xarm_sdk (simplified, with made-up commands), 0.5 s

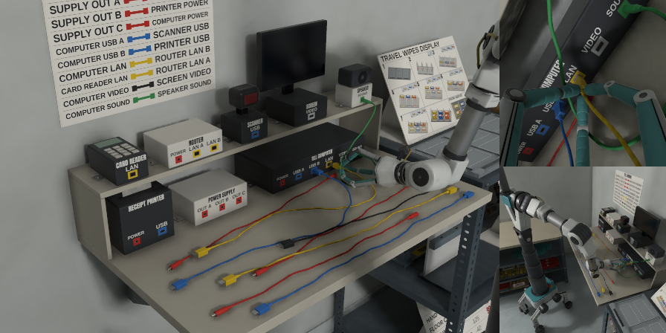R 452 -686 883, 84 -46 -28, -28 7 -96, 5, tips 0 -10 199, 8 4 200, -6 4 200. Base. Camera 107 860 1621, 35 -84 -42, -93 -38 -1
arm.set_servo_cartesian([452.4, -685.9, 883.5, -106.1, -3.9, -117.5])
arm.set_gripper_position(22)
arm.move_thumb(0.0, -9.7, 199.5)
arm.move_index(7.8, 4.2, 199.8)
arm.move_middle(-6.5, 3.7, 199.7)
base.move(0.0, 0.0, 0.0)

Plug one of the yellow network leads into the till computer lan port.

arm.set_servo_cartesian([457.5, -686.5, 881.6, -106.1, -3.9, -117.5])
arm.set_gripper_position(0)
arm.move_thumb(0.0, -9.5, 199.4)
arm.move_index(-2.5, 1.4, 196.3)
arm.move_middle(2.5, 2.5, 196.9)
